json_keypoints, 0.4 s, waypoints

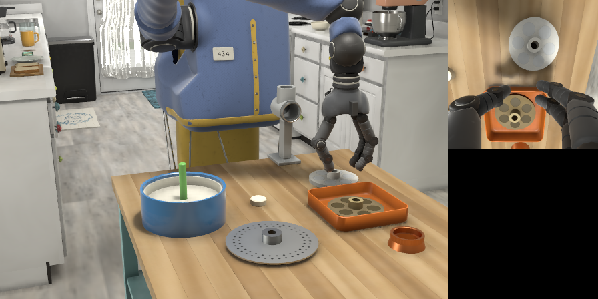R 774 74 84, 2 1 -100, 0 100 1, 47, tips 0 -36 177, 15 34 178, -15 34 178. Camera 1964 -529 538, -92 24 -31, 26 97 -1
{"arm": {"points": [771.9, 73.1, 204.2, 774.1, 40.4, 83.9, 774.2, 107.9, 84.5], "thumb": [0.0, -35.8, 176.6], "index": [15.2, 34.0, 177.9], "middle": [-15.2, 34.3, 177.8]}}

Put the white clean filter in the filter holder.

{"arm": {"points": [683.5, 90.3, 197.8, 683.8, 56.8, 77.7, 683.9, 124.3, 77.8], "thumb": [0.0, -35.4, 176.6], "index": [15.2, 34.9, 177.8], "middle": [-15.2, 34.5, 177.7]}}
